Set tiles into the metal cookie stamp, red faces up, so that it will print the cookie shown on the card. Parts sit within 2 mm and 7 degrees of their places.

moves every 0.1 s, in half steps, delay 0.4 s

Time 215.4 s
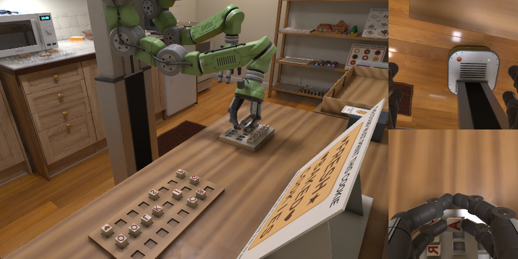C527 R535603459472588462420500560000t518494646i518507646m482517647r482485647e477558498 L537592561500600500454500411126t518574647i518426647m482426647r482574647e475553599

R498500500
hold
hold
R500504498
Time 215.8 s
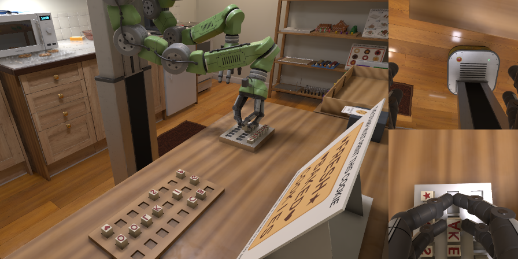C527 R539605467472588462420500560000t518494646i518507646m482517647r482485647e481557501 L537592561500600500454500411126t518574647i518426647m482426647r482574647e475553599

R500510498
R498514498
R498514498
R498514500
R498514500
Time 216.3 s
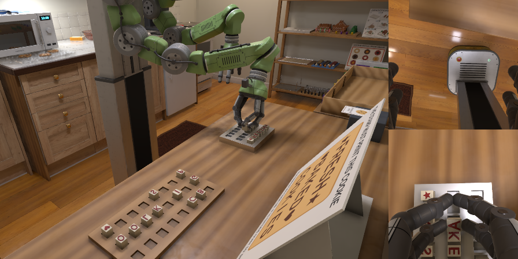C527 R539606466472588463420500560000t518494646i518507646m482517647r482485647e481558501 L537592561500600500454500411126t518574647i518426647m482426647r482574647e475553599

R498514500
R498510500
hold
hold
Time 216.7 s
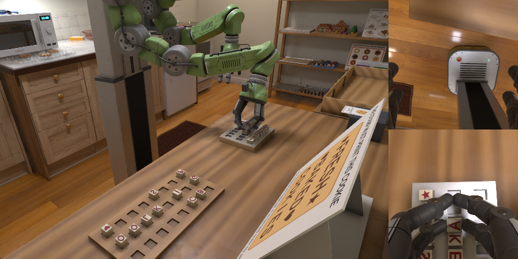C527 R539609466472588463420500560000t518494646i518507646m482517647r482485647e481559501 L537592561500600500454500411126t518574647i518426647m482426647r482574647e475553599

hold
hold
hold
hold
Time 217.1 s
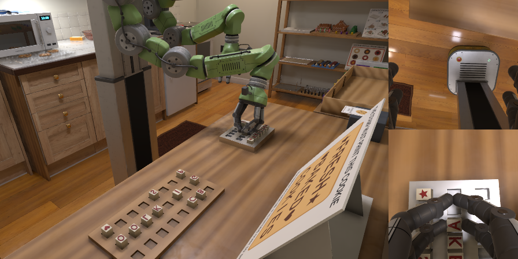C527 R539612466472588463420500560000t518494646i518507646m482517647r482485647e481560501 L537592561500600500454500411126t518574647i518426647m482426647r482574647e475553599

R496500500
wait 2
R498498500
hold
Rt500498499i500501499m500496498r500504498
Rt500490500i500509500m500500499r500499499
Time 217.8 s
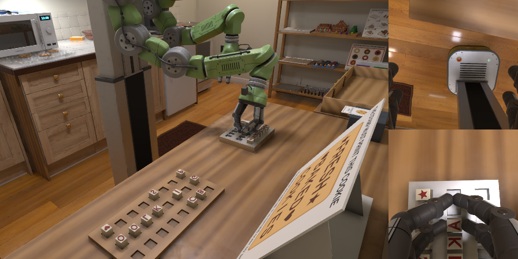C527 R539612466472588463420500560000t518494646i518507646m482517647r482485647e480561501 L537592561500600500454500411126t518574647i518426647m482426647r482574647e475553599

Rt500486500i500514501m500503500r500496500
Ri500513501r500495500
Rr500496500
Ri500503500
hold
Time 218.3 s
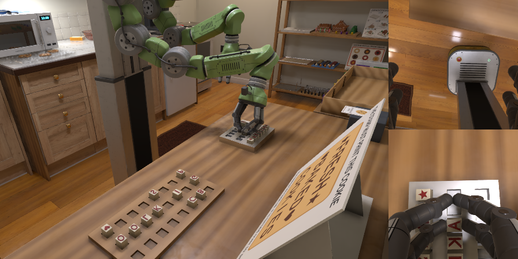C527 R539612466472588463420500560001t518491646i518508646m482517646r482484647e480560501 L537592561500600500454500411126t518574647i518426647m482426647r482574647e475553599

Rt500501500i500499500
Rr500498501
Rr500497501
R498498500t500499500i500501500m500501500
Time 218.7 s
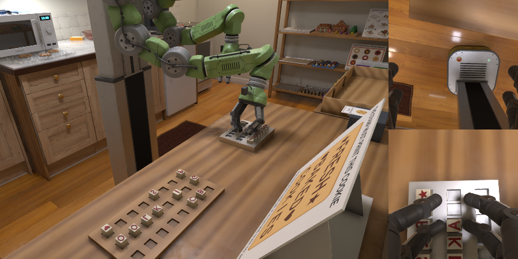C527 R539612466472588463420500560025t518479646i518521647m482520646r482481646e480560501 L537592561500600500454500411126t518574647i518426647m482426647r482574647e475553599

R498490500i500501500r500496501
R498480498
R496474494r500499500
R492472488r500501499
R482476470
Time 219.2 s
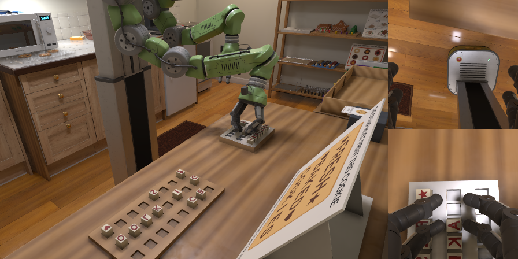C527 R539611466472588463420500560024t518480646i518520647m482520646r482480647e480560501 L537592561500600500454500411126t518574647i518426647m482426647r482574647e475553599

R470482450r500501500
R460490428
R454496414
R452498410
